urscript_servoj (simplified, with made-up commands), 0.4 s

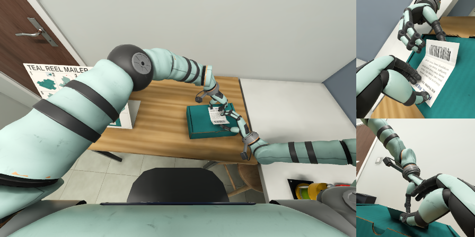R joints 45 77 -100 118 61 76 -22, 384 -203 114, 53 75 -41, 61 0 79, 38, tips 14 13 104, 18 63 105, 4 63 105. L joints 109 -1 -124 51 -11 41 89, 462 -190 92, 4 0 -100, 23 97 1, 26, tips 13 -19 105, 17 -57 105, 3 -59 105. Torso joints 251. Base. Head 0 53. Camera 122 -1 580, 50 0 -87, 0 -100 0
right: servoj([0.7902, 1.3414, -1.7439, 2.0543, 1.0702, 1.3338, -0.3824])
right: rq_move(136)
right: set_thumb([0.014, 0.013, 0.104])
right: set_index([0.018, 0.063, 0.105])
right: set_middle([0.004, 0.063, 0.105])
left: servoj([1.9052, -0.0210, -2.1679, 0.8957, -0.1897, 0.7202, 1.5608])
left: rq_move(172)
left: set_thumb([0.013, -0.019, 0.105])
left: set_index([0.017, -0.057, 0.105])
left: set_middle([0.003, -0.059, 0.105])
set_torso([0.251])
set_base([0.000, 0.000, 0.0000])
set_head([-0.0016, 0.9319])

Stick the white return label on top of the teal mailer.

right: servoj([0.7956, 1.3408, -1.7428, 2.0475, 1.0738, 1.3304, -0.3722])
right: rq_move(143)
right: set_thumb([0.013, 0.015, 0.105])
left: servoj([1.8775, -0.0290, -2.1649, 0.8749, -0.1924, 0.7210, 1.5437])
left: rq_move(165)
left: set_thumb([0.011, -0.020, 0.104])
left: set_index([0.017, -0.064, 0.106])
set_base([0.000, 0.000, -0.0003])
